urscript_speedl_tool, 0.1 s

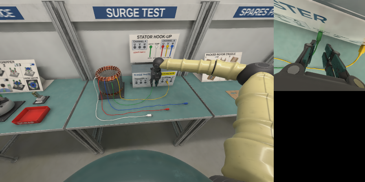R 161 541 680, 0 98 18, 100 -1 8, 31. Camera 629, 0 68 73, 100 0 0

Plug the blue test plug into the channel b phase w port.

speedl(in_tool([-0.131, 0.141, -0.059, -0.16, -0.07, 0.90]), a=5)
rq_move(184)
